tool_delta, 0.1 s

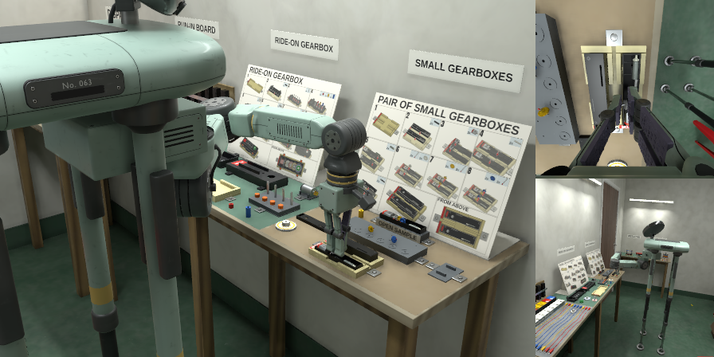R 151 589 1078, 0 100 0, -77 0 -64, 9. Base. Camera 628, 0 37 93, 100 1 0

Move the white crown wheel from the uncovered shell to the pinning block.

R500502500500500500501 B500500500
